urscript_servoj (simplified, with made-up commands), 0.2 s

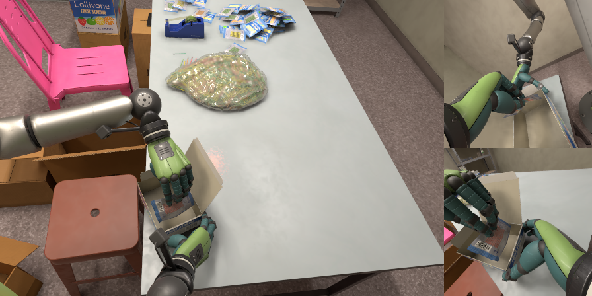R joints -27 12 -19 117 -12 -33 82, 384 -95 44, 38 64 -67, 83 -55 -6, 96, tips 16 -14 122, 21 110 121, 4 110 123, -12 106 122, -29 104 102. L joints 34 12 -47 77 93 -87 -85, 406 -56 114, -22 -35 -91, 52 75 -41, 0, tips 15 -38 125, 22 -51 126, 4 -49 127, -13 -47 122, -27 -49 109. Camera 139 -236 735, 58 18 -79, 44 -89 12
right: servoj([-0.4661, 0.2106, -0.3241, 2.0333, -0.2069, -0.5847, 1.4237])
right: rq_move(0)
right: set_thumb([0.016, -0.014, 0.122])
right: set_index([0.021, 0.110, 0.121])
right: set_middle([0.004, 0.110, 0.123])
right: set_ring([-0.012, 0.106, 0.122])
right: set_little([-0.029, 0.104, 0.102])
left: servoj([0.6011, 0.2153, -0.8144, 1.3374, 1.6266, -1.5131, -1.4799])
left: rq_move(255)
left: set_thumb([0.015, -0.038, 0.125])
left: set_index([0.022, -0.051, 0.126])
left: set_middle([0.004, -0.049, 0.127])
left: set_ring([-0.013, -0.047, 0.122])
left: set_little([-0.027, -0.049, 0.109])

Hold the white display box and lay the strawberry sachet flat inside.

right: servoj([-0.4665, 0.2096, -0.3238, 2.0321, -0.2088, -0.5824, 1.4234])
right: rq_move(3)
right: set_thumb([0.015, -0.012, 0.122])
right: set_index([0.021, 0.105, 0.123])
left: servoj([0.5824, 0.1987, -0.8251, 1.2767, 1.6092, -1.4939, -1.5426])
left: set_thumb([0.016, -0.047, 0.123])
left: set_index([0.021, -0.046, 0.125])
left: set_middle([0.004, -0.045, 0.125])
